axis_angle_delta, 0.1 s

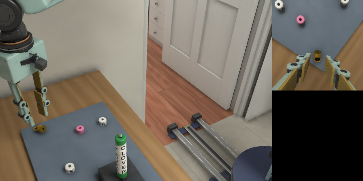R 1029 -357 931, 0 0 -100, 90 44 0, 42. Base. Camera 1093 364 1526, -40 -68 -61, -86 51 0

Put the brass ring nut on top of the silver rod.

position: -0.1 0.0 -0.8; rotation: 0.00 0.00 -1.00 3.0
base: 0.0 0.0 0.0
